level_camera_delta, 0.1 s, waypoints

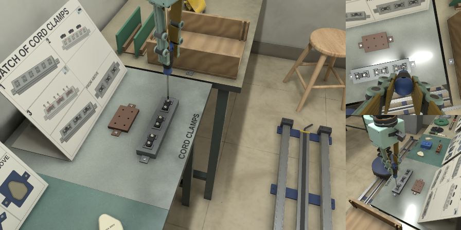R -10 508 739, 0 100 0, 59 0 80, 32. Camera 726, 0 71 70, 100 0 0

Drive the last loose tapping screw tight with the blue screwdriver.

R500500501500478500468
